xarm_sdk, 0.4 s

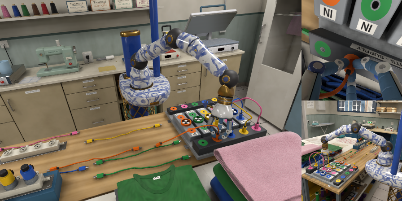R 647 198 77, 20 -21 -96, 23 96 -17, 9, tips 0 -14 144, 9 5 142, -12 6 143. Base. Camera 1164 -226 612, -85 22 -48, 28 96 -7
arm.set_servo_cartesian([646.6, 198.4, 76.5, -170.1, 13.8, 168.8])
arm.set_gripper_position(54)
arm.move_thumb(0.0, -13.8, 143.8)
arm.move_index(9.1, 5.0, 142.3)
arm.move_middle(-12.0, 5.8, 143.3)
base.move(0.0, 0.0, 0.0)

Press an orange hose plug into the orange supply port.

arm.set_servo_cartesian([647.1, 197.5, 72.5, -169.7, 13.4, 168.8])
arm.set_gripper_position(181)
arm.move_thumb(0.0, 15.9, 122.7)
arm.move_index(-22.5, -13.4, 111.1)
arm.move_middle(24.2, -13.9, 110.5)
base.move(0.0, -0.1, 0.0)
